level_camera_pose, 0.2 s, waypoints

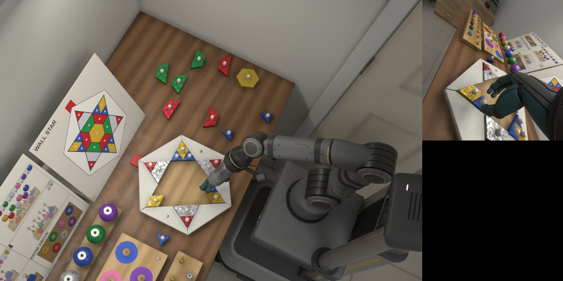R 159 1406 397, -6 100 -1, -86 -5 -51, 24, tips 13 21 104, 20 57 105, 6 58 105. Base. Camera 1461, 10 93 36, 99 -11 0
R540851349494600499414495449024t500500500i500500500m500500500 B500500500

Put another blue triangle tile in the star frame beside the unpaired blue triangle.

R542848353494600499414495449025t500499500 B499500500
